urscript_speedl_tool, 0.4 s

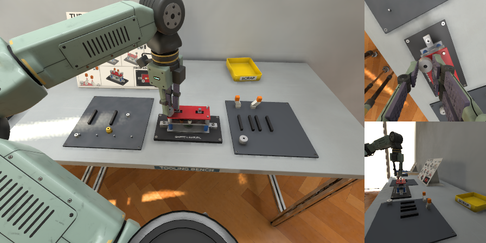R -39 344 383, 0 100 0, 48 0 88, 24. Base. Camera 1320, 0 73 68, 100 0 0

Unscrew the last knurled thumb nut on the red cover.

speedl(in_tool([-0.001, 0.000, 0.000, 0.00, 0.01, -1.78]), a=5)
rq_move(216)
set_base([0.000, 0.000, 0.000])
